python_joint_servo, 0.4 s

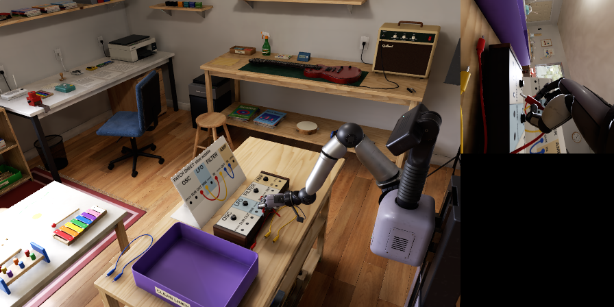R joints 141 -1 16 121 2 51 -45, 562 -36 102, 67 -18 -72, 64 63 44, 1, tips 15 29 90, 17 47 91, 5 38 53, -9 36 47. Torso joints 700. Base. Camera 143 1022 1068, 40 -76 -52, -90 -44 -4
arm.servo_j([2.457, -0.014, 0.283, 2.109, 0.042, 0.895, -0.793])
arm.gripper.move(0.001)
arm.move_thumb(0.015, 0.029, 0.090)
arm.move_index(0.017, 0.047, 0.091)
arm.move_middle(0.005, 0.038, 0.053)
arm.move_ring(-0.009, 0.036, 0.047)
torso.move(0.700)
base.move(0.000, 0.000, 0.000)

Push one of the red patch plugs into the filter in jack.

arm.servo_j([2.440, -0.003, 0.118, 2.089, -0.248, 0.971, -0.884])
arm.gripper.move(0.000)
arm.move_thumb(0.017, 0.041, 0.084)
arm.move_index(0.018, 0.036, 0.085)
